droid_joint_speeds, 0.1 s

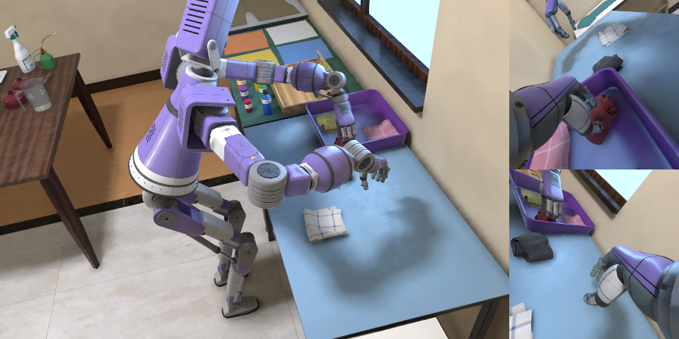R joints 99 82 -83 101 95 -41 -16, 506 -363 895, 3 1 -100, 87 50 3, 37, tips 15 21 124, 21 73 125, 4 73 125, -13 73 122. L joints 91 14 -66 56 90 -69 -61, 572 -14 811, 0 3 -100, 5 100 3, 33, tips 15 -25 125, 20 -73 124, 4 -72 124, -12 -69 121. Torso joints 406. Base. Camera -12 -1253 1876, 13 74 -66, 95 -28 -13

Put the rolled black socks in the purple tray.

[0.00, 0.00, 0.00, 0.00, 0.00, 0.00, 0.00, 0.62, 0.000, 0.000, 0.000, 0.000, 0.000, 0.000, 0.000, 0.000, 0.000, 0.000, 0.000, 0.000, 0.09, 0.03, 0.00, 0.11, -0.02, -0.12, 0.10, 0.62, 0.000, 0.010, 0.003, 0.000, 0.000, 0.000, 0.000, -0.009, 0.006, 0.000, 0.000, 0.000, 0.000, 0.000, 0.000, 0.00]
